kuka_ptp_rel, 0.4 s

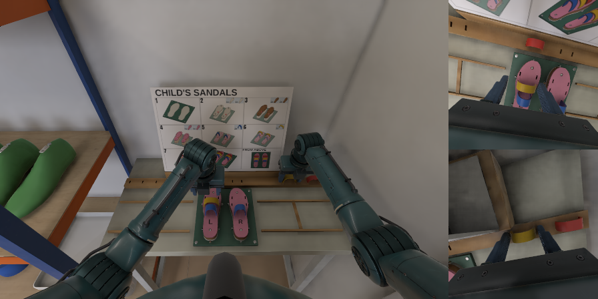R joints 39 11 -19 58 18 -81 10, 594 -237 31, 20 0 -98, 1 -100 0, 57. L joints 29 0 -33 85 9 -100 33, 500 56 85, 21 0 -98, 0 -100 0, 62. Torso joints 492. Base. Head 0 43. Camera 112 0 625, 73 0 -68, 0 -100 0

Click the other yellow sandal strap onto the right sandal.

R: PTP_REL {A1 -0.30, A2 0.07, A3 0.03, A4 0.19, A5 -0.04, A6 0.39, A7 0.02}
R: GRIP(47.3)
L: PTP_REL {A1 3.99, A2 2.27, A3 3.23, A4 -11.09, A5 2.73, A6 7.92, A7 -5.61}
